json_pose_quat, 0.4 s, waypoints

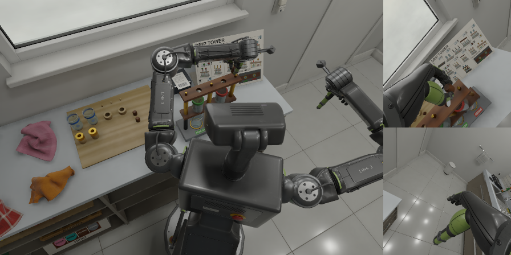R 489 -375 1134, -1 1 -100, 58 -82 -1, 96, tips 15 -12 123, 21 106 124, 4 106 125, -13 107 122, -28 104 102. L 552 48 1158, -1 0 -100, -92 -40 1, 15, tips 15 -30 124, 24 -60 126, 6 -60 125, -10 -43 56, -22 -42 51. Base. Camera -262 68 1941, 51 10 -85, 23 -97 3
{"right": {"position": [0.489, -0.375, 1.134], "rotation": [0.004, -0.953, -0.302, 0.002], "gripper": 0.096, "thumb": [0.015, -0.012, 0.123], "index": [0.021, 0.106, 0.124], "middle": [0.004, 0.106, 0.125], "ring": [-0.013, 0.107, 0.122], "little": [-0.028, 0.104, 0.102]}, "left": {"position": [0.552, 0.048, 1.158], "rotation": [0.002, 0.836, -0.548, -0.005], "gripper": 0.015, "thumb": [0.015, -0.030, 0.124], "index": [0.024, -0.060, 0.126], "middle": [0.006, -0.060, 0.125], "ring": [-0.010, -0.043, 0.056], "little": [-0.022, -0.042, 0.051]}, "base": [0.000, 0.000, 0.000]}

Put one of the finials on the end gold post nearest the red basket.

{"right": {"position": [0.489, -0.373, 1.134], "rotation": [0.003, -0.953, -0.303, 0.002]}, "left": {"position": [0.559, 0.036, 1.159], "rotation": [0.002, 0.842, -0.540, -0.001], "gripper": 0.000, "thumb": [0.017, -0.042, 0.121], "index": [0.022, -0.052, 0.123], "middle": [0.006, -0.056, 0.123]}}
